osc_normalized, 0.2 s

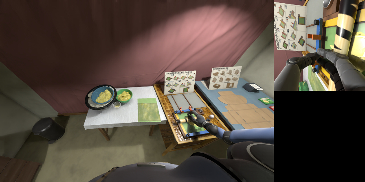R 527 -637 87, 83 -1 -55, -55 1 -83, 0, tips 0 -10 175, 15 1 175, -15 1 176. Base. Camera 130 -21 936, 69 -11 -71, -16 -99 0

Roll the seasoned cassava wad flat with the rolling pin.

[0.045, 0.001, 0.038, 0.000, -0.023, -0.001, 1.00, 0.000, 0.000, 0.000, 0.000, 0.008, -0.003, 0.000, 0.000, 0.000, 0.000, 0.000, 0.000]
